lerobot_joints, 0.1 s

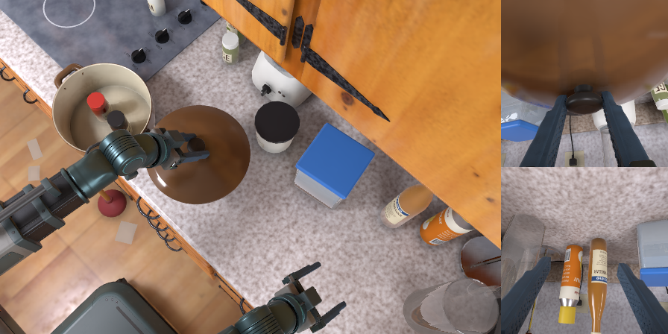R joints 15 4 24 0 -45 0, 627 -329 205, 68 -19 -71, 27 96 0, 80. L joints -8 35 35 2 -52 -3, 662 82 185, 61 -10 -79, 17 99 0, 40. Torso joints 795. Camera 436 -258 1209, 25 20 -95, 69 -73 3
{"right_j1.pos": 15.3, "right_j2.pos": 4.2, "right_j3.pos": 23.6, "right_j4.pos": -0.4, "right_j5.pos": -44.9, "right_j6.pos": 0.2, "right_grip.pos": 100, "left_j1.pos": -7.6, "left_j2.pos": 35.0, "left_j3.pos": 35.0, "left_j4.pos": 1.8, "left_j5.pos": -52.0, "left_j6.pos": -2.6, "left_grip.pos": 50, "t1.pos": 794.7}

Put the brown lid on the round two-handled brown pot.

{"right_j1.pos": 15.3, "right_j2.pos": 3.8, "right_j3.pos": 23.2, "right_j4.pos": -0.4, "right_j5.pos": -44.9, "right_j6.pos": 0.2, "right_grip.pos": 100, "left_j1.pos": -2.9, "left_j2.pos": 25.2, "left_j3.pos": 25.2, "left_j4.pos": 2.7, "left_j5.pos": -51.9, "left_j6.pos": -5.4, "left_grip.pos": 38, "t1.pos": 795.1}
